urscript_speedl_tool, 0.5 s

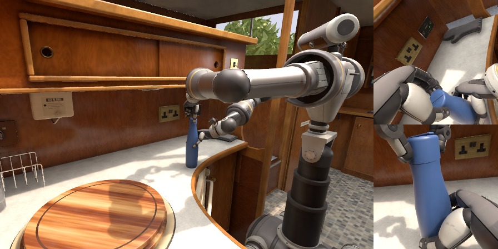R 34 347 961, -66 67 -33, -45 -1 89, 47, tips 14 10 104, 17 67 105, 4 71 105, -11 71 102, -23 67 92. L 39 226 963, 0 100 0, 14 0 -99, 26, tips 14 -19 104, 21 -58 105, 4 -58 105, -8 -34 48, -18 -35 44. Camera 1345, 1 25 97, 100 -4 0

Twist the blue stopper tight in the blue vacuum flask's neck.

speedl(in_tool([0.000, 0.000, 0.000, 0.00, 0.00, 0.00]), a=5) # right
rq_move(153) # right
set_thumb([0.000, 0.000, 0.000]) # right
set_index([0.000, 0.000, 0.000]) # right
set_middle([0.000, 0.000, 0.000]) # right
set_ring([0.000, 0.000, 0.000]) # right
set_little([0.000, 0.000, 0.000]) # right
speedl(in_tool([0.001, -0.001, 0.000, 0.01, 0.00, 0.19]), a=5) # left
rq_move(220) # left
set_thumb([0.000, 0.000, 0.000]) # left
set_index([0.000, 0.000, 0.000]) # left
set_middle([0.000, 0.000, 0.000]) # left
set_ring([-0.002, -0.002, -0.002]) # left
set_little([0.000, 0.000, 0.000]) # left
